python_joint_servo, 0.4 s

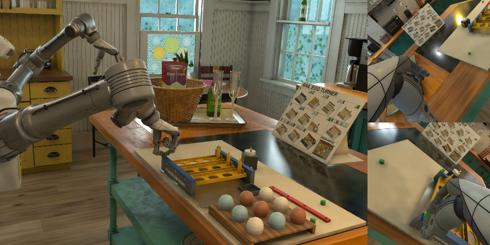R joints 112 65 -108 132 60 -62 100, 599 -140 77, 0 0 -100, 100 0 0, 0, tips 18 39 121, 19 63 123, 7 48 68, -11 46 60. L joints 69 88 -22 117 100 -90 31, 543 360 296, 0 0 -100, -94 34 0, 104, tips 9 10 133, 25 -112 135, 6 -113 135, -11 -113 131. Torso joints 569. Base. Camera 55 -1334 561, 44 86 -27, 89 -44 4
right.servo_j([1.948, 1.131, -1.890, 2.302, 1.053, -1.089, 1.751])
right.gripper.move(0.000)
right.move_thumb(0.018, 0.039, 0.121)
right.move_index(0.019, 0.063, 0.123)
right.move_middle(0.007, 0.048, 0.068)
right.move_ring(-0.011, 0.046, 0.060)
left.servo_j([1.197, 1.539, -0.382, 2.035, 1.745, -1.577, 0.549])
left.gripper.move(0.104)
left.move_thumb(0.009, 0.010, 0.133)
left.move_index(0.025, -0.112, 0.135)
left.move_middle(0.006, -0.113, 0.135)
left.move_ring(-0.011, -0.113, 0.131)
torso.move(0.569)
base.move(0.000, 0.000, 0.000)

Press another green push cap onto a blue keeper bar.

right.servo_j([1.916, 1.119, -1.895, 2.299, 1.015, -1.087, 1.769])
right.move_thumb(0.021, 0.066, 0.108)
right.move_index(0.024, 0.038, 0.108)
right.move_ring(-0.011, 0.046, 0.061)
left.servo_j([1.198, 1.534, -0.386, 2.030, 1.741, -1.578, 0.547])
